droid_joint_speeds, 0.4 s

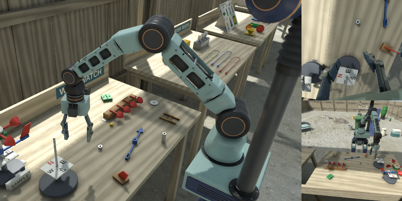R joints -20 44 -7 87 5 49 74, 574 139 170, 1 -1 -100, -89 -45 0, 79. Torso joints 421. Base. Camera -87 819 919, 39 -76 -52, -86 -50 9

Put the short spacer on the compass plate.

[0.63, 0.09, 0.39, 0.16, -0.36, -0.27, -1.77, 0.56, 0.000, 0.000, 0.000, 0.000]
